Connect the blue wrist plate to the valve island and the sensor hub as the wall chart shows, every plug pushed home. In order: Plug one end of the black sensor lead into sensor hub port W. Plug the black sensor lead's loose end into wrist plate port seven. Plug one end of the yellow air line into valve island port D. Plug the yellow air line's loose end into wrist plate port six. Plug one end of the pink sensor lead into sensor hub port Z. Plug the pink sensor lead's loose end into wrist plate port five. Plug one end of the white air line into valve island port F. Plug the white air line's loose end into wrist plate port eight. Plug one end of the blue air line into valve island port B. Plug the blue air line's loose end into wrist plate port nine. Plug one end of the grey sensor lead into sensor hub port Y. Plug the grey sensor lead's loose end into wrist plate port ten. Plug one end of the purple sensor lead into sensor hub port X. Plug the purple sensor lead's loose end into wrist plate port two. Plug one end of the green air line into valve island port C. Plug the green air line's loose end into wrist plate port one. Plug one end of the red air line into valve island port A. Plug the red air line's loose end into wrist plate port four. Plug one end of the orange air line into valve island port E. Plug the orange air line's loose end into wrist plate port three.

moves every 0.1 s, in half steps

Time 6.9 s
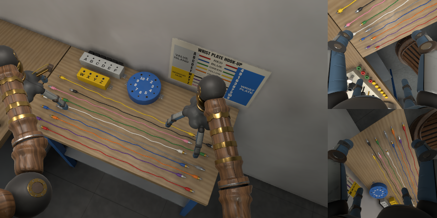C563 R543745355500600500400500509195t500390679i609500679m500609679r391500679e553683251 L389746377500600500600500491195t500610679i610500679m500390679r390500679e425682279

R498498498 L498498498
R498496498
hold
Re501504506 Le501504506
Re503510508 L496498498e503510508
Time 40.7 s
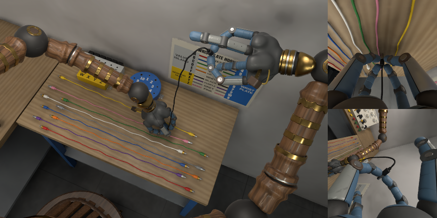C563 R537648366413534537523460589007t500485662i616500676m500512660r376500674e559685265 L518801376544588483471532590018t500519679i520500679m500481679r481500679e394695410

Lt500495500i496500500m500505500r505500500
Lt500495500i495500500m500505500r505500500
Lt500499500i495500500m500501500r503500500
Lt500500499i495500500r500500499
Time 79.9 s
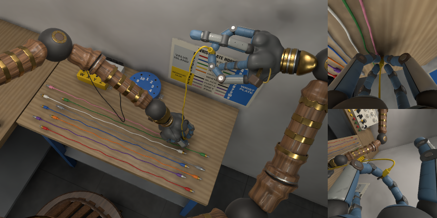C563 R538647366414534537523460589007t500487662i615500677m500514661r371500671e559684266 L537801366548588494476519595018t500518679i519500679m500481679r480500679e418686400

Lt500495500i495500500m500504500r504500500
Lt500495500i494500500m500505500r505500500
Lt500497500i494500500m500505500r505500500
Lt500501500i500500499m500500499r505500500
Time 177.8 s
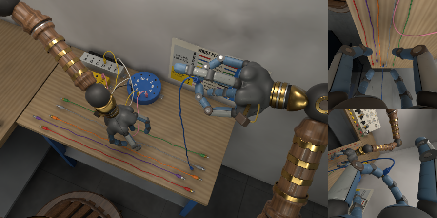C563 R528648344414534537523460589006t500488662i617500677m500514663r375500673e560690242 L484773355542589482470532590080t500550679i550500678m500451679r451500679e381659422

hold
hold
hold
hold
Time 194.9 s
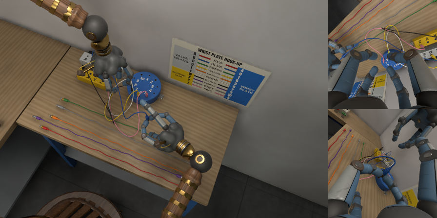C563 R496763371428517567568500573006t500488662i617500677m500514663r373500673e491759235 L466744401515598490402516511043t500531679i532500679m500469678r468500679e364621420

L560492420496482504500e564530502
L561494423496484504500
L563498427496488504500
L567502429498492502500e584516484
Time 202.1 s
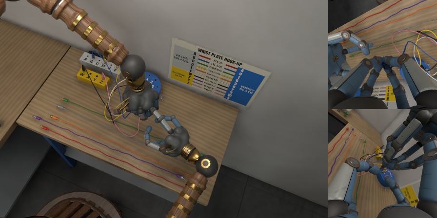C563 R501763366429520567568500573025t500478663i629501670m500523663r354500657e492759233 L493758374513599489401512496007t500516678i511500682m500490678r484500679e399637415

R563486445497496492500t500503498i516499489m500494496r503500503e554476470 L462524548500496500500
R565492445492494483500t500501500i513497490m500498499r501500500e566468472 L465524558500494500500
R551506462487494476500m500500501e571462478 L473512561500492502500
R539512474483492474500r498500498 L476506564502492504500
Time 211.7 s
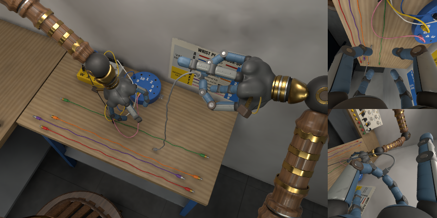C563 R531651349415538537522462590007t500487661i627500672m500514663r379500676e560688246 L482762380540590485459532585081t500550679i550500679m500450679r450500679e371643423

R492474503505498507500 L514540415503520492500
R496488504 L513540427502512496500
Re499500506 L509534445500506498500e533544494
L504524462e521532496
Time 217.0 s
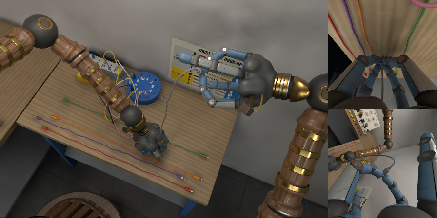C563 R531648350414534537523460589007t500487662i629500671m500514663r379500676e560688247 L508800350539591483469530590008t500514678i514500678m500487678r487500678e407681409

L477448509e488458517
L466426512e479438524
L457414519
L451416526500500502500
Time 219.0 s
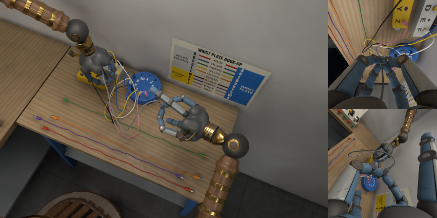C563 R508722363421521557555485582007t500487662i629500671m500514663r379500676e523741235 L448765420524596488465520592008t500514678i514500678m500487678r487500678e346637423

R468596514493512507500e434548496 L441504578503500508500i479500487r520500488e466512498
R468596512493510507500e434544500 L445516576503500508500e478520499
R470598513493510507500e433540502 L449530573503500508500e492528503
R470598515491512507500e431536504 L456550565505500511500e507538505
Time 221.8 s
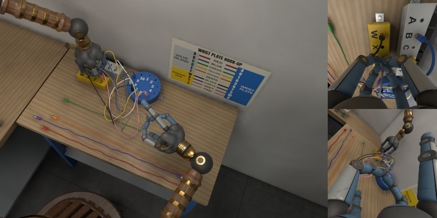C563 R496763370428517567568500573007t500487662i629500671m500514663r379500676e489759236 L431791445510599492464511592008t500514678i514500678m500487678r487500678e343659424

L498504498
hold
hold
L498508496
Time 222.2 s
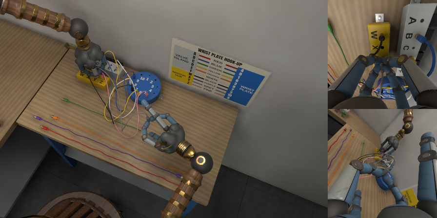C563 R496763370428517567568500573007t500487662i629500671m500514663r379500676e489760236 L431791446510599492464511593008t500514678i514500678m500487678r487500678e343660424

L500512496
L498516496
L498520498
L498522498
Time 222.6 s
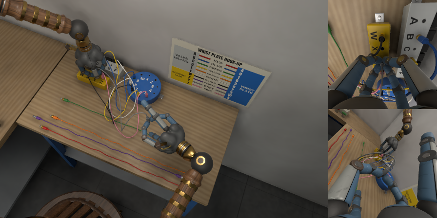C563 R496763370428517567568500573007t500487662i629500671m500514663r379500676e489760236 L431793446510599492463511592007t500514678i514499678m500487678r487500678e344661424

L500516496e510508499
L500510496
L500506496
hold
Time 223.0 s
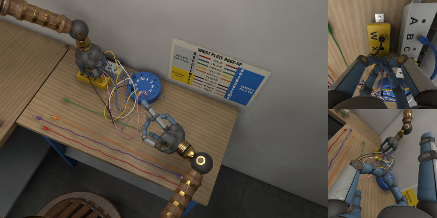C563 R496763370428517567568500573007t500487662i629500671m500514663r379500676e489759236 L431793446510599492463511592007t500514678i514500678m500487678r487500678e344661424

hold
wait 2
L500502496t500488493i481500489m500519489r518500489
L500498496t500496496i492500494m500508494r507500494
Lt500505500i503500499m500496499r496500499
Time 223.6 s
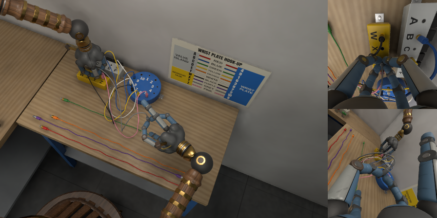C563 R496763370428517567568500573007t500487662i629500671m500514663r379500676e489759236 L431793446510599492463511592008t500514678i514500678m500487678r487500678e344661424

R498498496 Lt500507501i507500501m500492501r492500501
Lt500507502i508500502m500491502r491500503
L498494498t500504501m500494502r494500502
L498484500t500501500i502500500m500498500
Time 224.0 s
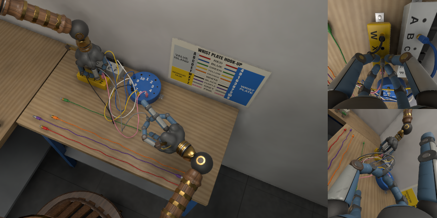C563 R496763370428517567569500573007t500487662i629500671m500514663r379500676e489759236 L431793445510599492464511592024t500522679i522500679m500478679r478500679e344660424

L496470500r500499500
L494454497500498500500r501500500e496470502
L497442492500494500500t500503500i503500500m500497500r498500500
L501424476498486502500t500508500i509500500m500492500r492500500
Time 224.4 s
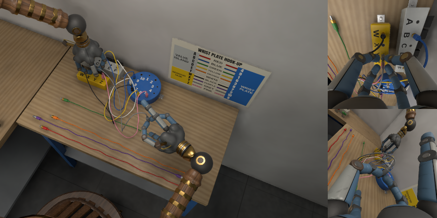C563 R496763370428518567568500573007t500487662i629500671m500514663r379500676e489760235 L430785446510599493462510592025t500522679i522500679m500478679r478500679e341653424

L503412460496478502500t500509500i509500500m500491500r490500500e492438497
L506410452496474502500e493428493
L510410447496470504500e497434492
L519418442494468503500r499500500e507444493
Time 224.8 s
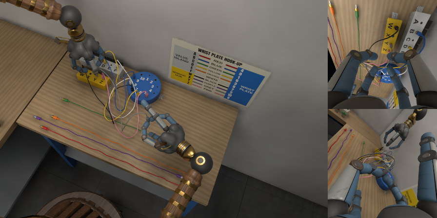C563 R496763370428517567568500573007t500487662i629500671m500514663r379500676e489760235 L431766437510599493446512584042t500531679i531500679m500469678r469500679e338637422

L527428439492468503500e515448494
L538442436492466503500e531458496
L548456435494466503500e545466497
L558468432494466503500e559474499
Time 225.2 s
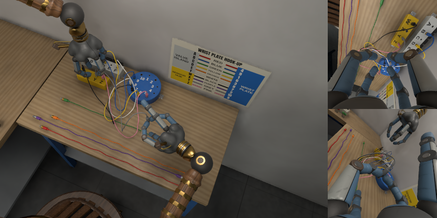C563 R496763370428517567568500573007t500487662i629500671m500514663r379500676e489760236 L439751422510599491424514564043t500532679i531500679m500469679r468500679e344625421

L565476431494466503500e554502504
L567482431494466501500e545526509
L565486431494466501500e554518506
L565488431494466501500e566500500
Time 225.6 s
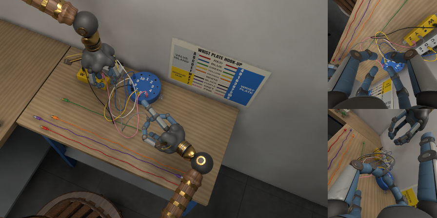C563 R497763370428517567568500573007t500487662i629500671m500514663r379500676e489760235 L454747407511599490410514540043t500532679i531500679m500469679r468500679e356625421

L567486431494466501500e575494495
L568486432496466502500e578492491
L570488432496468502500e580498489
L573490430494470501500e580504487
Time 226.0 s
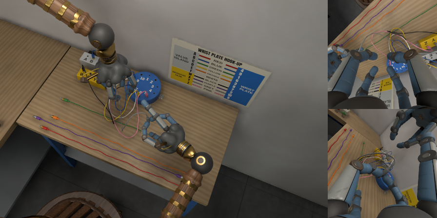C563 R497763370428517567568500573007t500487662i629500671m500514663r379500676e489760236 L470744392512599489402513515043t500532679i531500679m500469679r468500679e373623419

L573494430496474502500e584506484
L574500432498480502500e585512482
L574504436498486500500e583518480
L563506447498492498500e567516482
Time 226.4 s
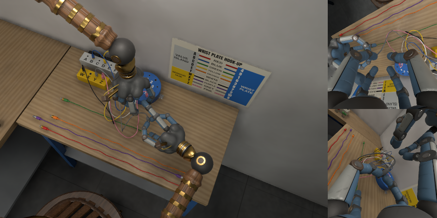C563 R497763370428517567568500573007t500487662i629500671m500514663r379500676e489760235 L485744379512599489401512499043t500532679i531500679m500469679r468500679e392624415

L549506459498496498500e554518484
L531506473
L518504482
L507500493
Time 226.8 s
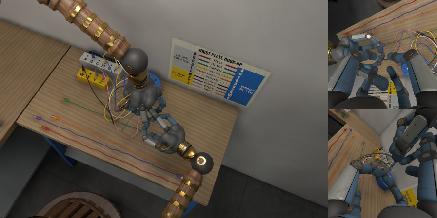C563 R497763369428517567568500573007t500487662i629500671m500514663r379500676e489760235 L496746371512599488401512496043t500532679i531500679m500469679r468500679e401626412

hold
L496498500
hold
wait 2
L496500500
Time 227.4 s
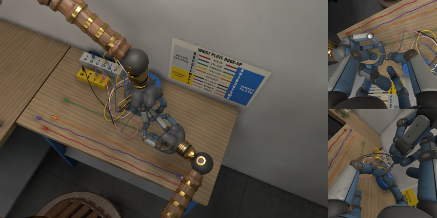C563 R497763369428517567568500573007t500487662i629500671m500514663r379500676e489760235 L496746370513598488401512496043t500532679i531500679m500469679r468500679e401627412

L494500501
hold
hold
hold
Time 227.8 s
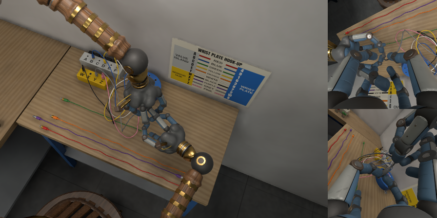C563 R497763370428517567568500573007t500487662i629500671m500514663r379500676e489760235 L496746371513598488401512496043t500532679i531500679m500469679r468500679e401627412

L498522498
L498544498500500498500t500497500i498500500m500502500r503500500e516530500
L498544498t500495500i495500500m500504500r505500500
L500534498t500495500m500504500r505500500
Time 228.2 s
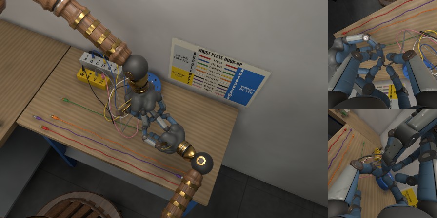C563 R497763370428517567568500573007t500487662i629500671m500514663r379500676e489760235 L496754370513598488401513496037t500528679i529500679m500471679r471500679e403631412

L498524498500500498500t500495500i495500500m500504500r506500500
L496512500i496500500m500504500
L496506500t500496498i494500498m500506498r506500497
Rt500509493i502500499m500486490 Lt500499500i498500500m500501500r501500500
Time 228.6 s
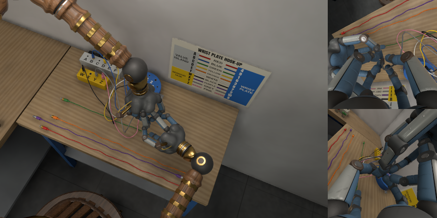C563 R497763369428517567569500573007t500487662i625500674m500514663r379500676e489760236 L496757370514598488401514496027t500523678i523500678m500476678r478500678e403633412

Lm500501500
Lt500499501i499500501m500501501r501500501
Ri504500497 Lt500496500i496500500m500503501r505500500
Lt500495500i495500500m500504501r506500500
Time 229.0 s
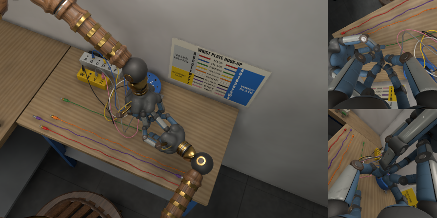C563 R497763370428517568569500573007t500488661i624500674m500514664r379500676e489760236 L496757370514598488401514496023t500521679i521500679m500478679r479500679e403634412

Lt500495500i495500500m500505500r506500500
Lt500495500i495500500m500506500r506500500
Lt500495500i494500500m500506500r506500500
Lt500500499i494500499m500507499r501500499
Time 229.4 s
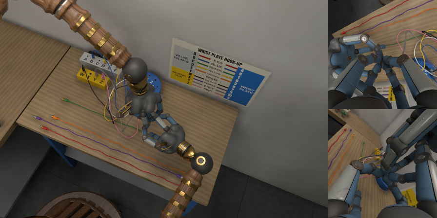C563 R497763370428517567568500573007t500488661i623500675m500514664r379500676e489760236 L496757370514598488401514496014t500516680i516500680m500482680r485500680e403633412

Lt500500499i493500499m500508498
Li499500500m500507499
Lt500497499i496500498m501505498r505500498
Rt500508494i506500496m501485488 Lt500492496i488500493m501512492r514500493
Lt500486493i480500488m501520487r522500488
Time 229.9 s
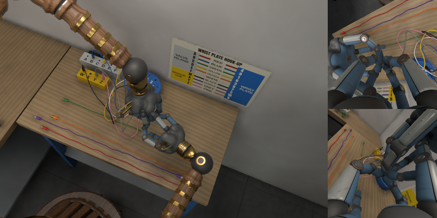C563 R497763370428517567568500573007t500488661i623500675m500514664r379500676e489760236 L496757370514598488401514496009t500516679i514500679m500487679r485500679e403634412

Lt500485491i477500486m500522485r523500486
hold
hold
Rt500504497i501500500m501492494 Li478500486
Rt500499500m500499500
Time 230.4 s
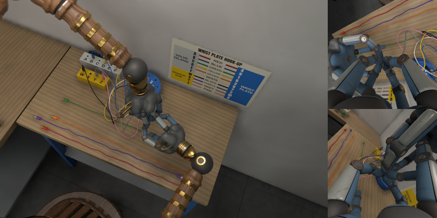C563 R497763370428517567568500573007t500488661i623500675m500514664r379500676e489760236 L496757370514598488401514496008t500515678i513500679m500487678r486499679e403634412

Rm500501500
Rt500498500m500502500
Rt500497500i503500499m501503500
Rt500497500m501504500r498500499
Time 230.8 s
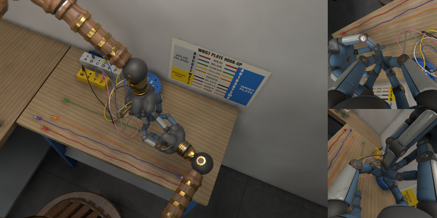C563 R497763369428517567568500573012t500485661i623500675m499516664r379500676e489760235 L496757370514598488401514496008t500515678i513500679m500488678r486500679e403634412

Rt500491501i507500496m501508499r487500492
Ri516500489m501508499r485500491
Rt500496501i525500480m500504500r486500491
Ri525500480r489500492
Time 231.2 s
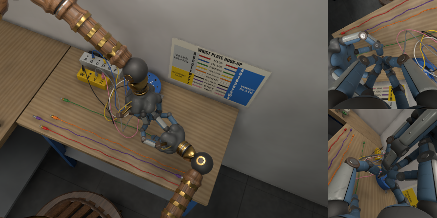C563 R497764370428518567568500573026t500478663i628500672m500523663r363500665e489760235 L496757370514598488401514496008t500515678i513500679m500488678r486500679e403633412

Ri524500481m500499500
Ri524500479r495500495
Ri524500479r495500495
Ri524500479
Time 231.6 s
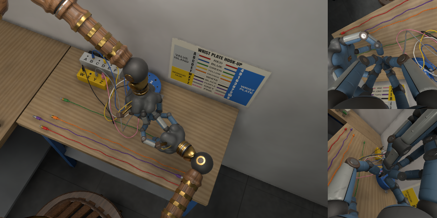C563 R497764370428519567568500573025t500478663i631500669m500523663r357500659e489760235 L496756370514598488401513496008t500515678i513500679m500488678r486500679e404633412

R503492494i527500476 L492508501
R512490485i529499473r498500499 L487512507
R525486473i533500468 L480518518
R537482460i530500472 L471522527498498498500e474514515
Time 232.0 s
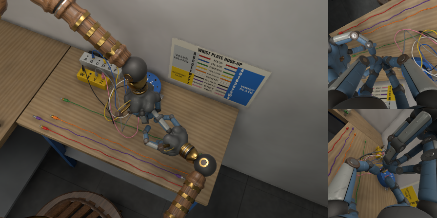C563 R500763366429521567569500573025t500478663i631501669m500523663r353500657e490759234 L494757373513599489401513496008t500515678i513500679m500488678r486500679e403633413

R546482449502498500500t500501500i520500483m500498499r501500501 L465526538e466514518
R558486438497496492500t500504498i513499490m500493496r503500502 L463528554500496498500
R549498441492494483500t500501499i506497495m500497498r501500500e554474466 L470522565502494498500
R533508458486494478500t500500501m500501501r499500499 L476510568502492500500
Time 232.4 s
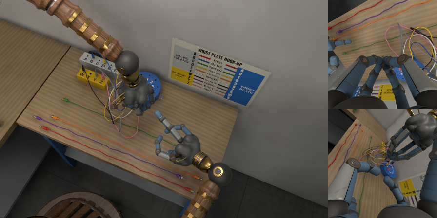C563 R512762354430531564567497574019t500480662i646500657m500518661r356500659e497756227 L488762385514599491401513493008t500515678i513500679m500488678r486500679e396634416

R522512466483492474500 L482506566504490500500
R518514470479492471500m500502502 L488504569506488501500e487502505
R518514470479492471500 L492504570508488501500e496500502
R518514470481492472500 L496502568508490501500e498504502
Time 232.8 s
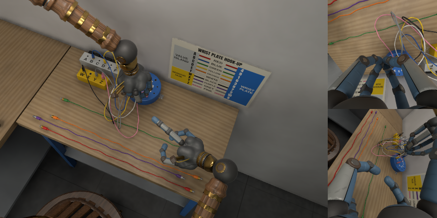C563 R517766347436555554561495579022t500479663i646500657m500521663r354500657e508750222 L486764401513599496402513485008t500515678i513500679m500488678r486500679e392635417

R518512470481492470500 L494502568508490501500
R518512470481494470500 L494502568508490501500
R515512472481494472500 L494502568508488501500
R515514472479494471500 L494502568508488501500e506506499
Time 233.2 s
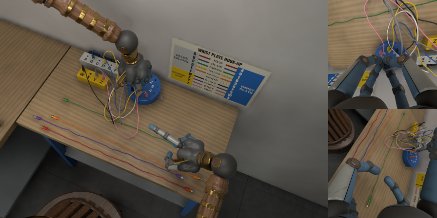C563 R521770340448575541556494583022t500479663i646500657m500521663r354500657e516744219 L486765416512599503403512477008t500515678i513500679m500488678r486500679e390636418

R515514472479492471500 L494500570510490501500
R517512472479492471500e547462497 L496500568510490501500
R515512472481494472500e542462499 L494504568508488503500
R515514472481494472500 L496508568508488501500e499538506
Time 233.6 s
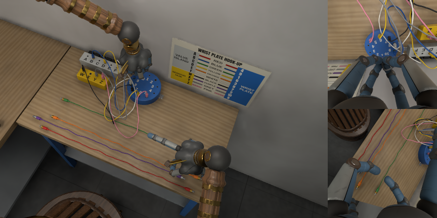C563 R526774334465590526550495586022t500479663i646500657m500521663r354500657e525736217 L485765432510599509405512470008t500515678i513500679m500488678r486500679e391637418

R515514472479492469500 L496516564508490501500e497552508
R515514472479492469500 L495530560506492501500
R515516472481494472500 L498542550506492501500
R515522472481494472500 L500552536
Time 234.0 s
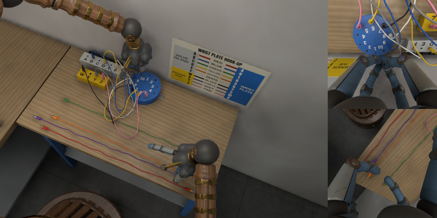C563 R531779327485598511545497589022t500479663i646500657m500521663r354500657e532730217 L485773445508599513407512464008t500515678i513500679m500488678r486500679e391647419

R513540473481494474500 L499554522504498498500
R511568477484496478500e509494511 L499548512e506558497
R506578485490496485500 L500536504e502554498
R501568492495498491500 L498524502
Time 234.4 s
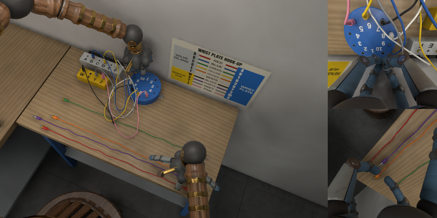C563 R535794322499600500541500591022t500479663i646500657m500521663r354500658e533728218 L485783448508599515408513464008t500515678i513500679m500488678r486500679e392658419

R498552498 L498512500
R498534498
R496520498
L496498500
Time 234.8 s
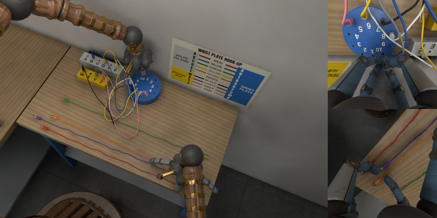C563 R534801322500600500542500591022t500479663i646500657m500521663r354500658e531731217 L486784448508599515408513464008t500515678i513500679m500488678r486500679e392660419

R498498500
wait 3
R498498500
R496498502
hold
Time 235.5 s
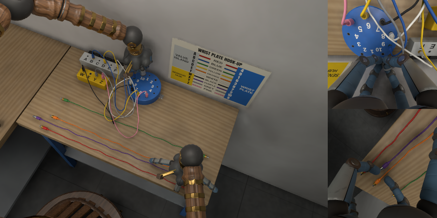C563 R535801322500600500542500591022t500479663i646500657m500521663r354500658e531731218 L485785448508599515408513464008t500515678i513500679m500488678r486500679e392660419

hold
hold
R498518500 L496508496500500502500
R500536500 L497518494
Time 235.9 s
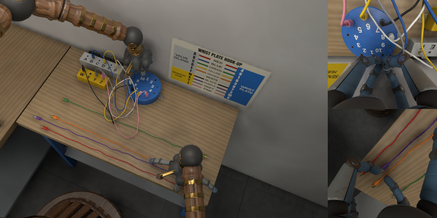C563 R534804323500600500542500591022t500479663i646500657m500521663r354500658e531731218 L485786447507599515408512464008t500515678i513500679m500488678r486500679e392661419

R500538500 L498518498502500502500
R498530500 L500512504
R496520500 L500510502
R496510500 L500510502
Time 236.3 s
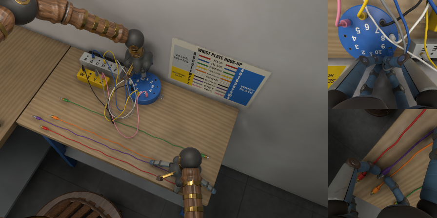C563 R535810323500600500542500591022t500479663i646500657m500521663r354500658e529733218 L486789448506599515407512464008t500515678i513500679m500488678r486500679e394663418

L500508504
L500506504
L500506504
R498502500 L499506506
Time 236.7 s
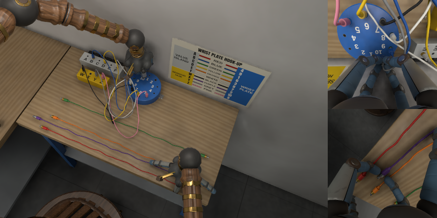C563 R535810323500600501542499591022t500479663i646500657m500521662r354500658e529733218 L486789449506599515407511464008t500515678i513500678m499487678r486500679e395665417

hold
hold
hold
Rt500505500m500496501 L498510504
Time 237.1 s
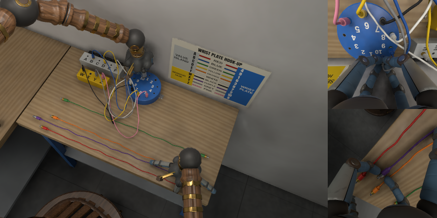C563 R535810323500600501542499591022t500479663i646500657m500521662r354500658e529733218 L486789449506599515407511464008t500515678i513500678m499487678r486500679e395665417

L497514506
Rt500505500m500501501 L498516504
Rt500505499 L498520502
Rt500505499 L498522502
